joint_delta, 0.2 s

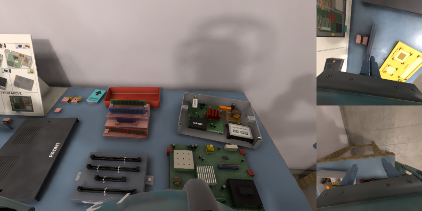R joints 129 78 -124 123 -82 89 -65, 355 -345 112, 1 0 -100, -96 -29 -1, 70. L joints 81 99 -86 69 -86 84 -109, 279 701 56, 2 1 -100, -98 -18 -3, 4. Torso joints 404. Base. Camera 108 16 436, 70 17 -69, 23 -97 0

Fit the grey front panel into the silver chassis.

R500492501498504500504500 L492491485489506490496496 T499 B500500500
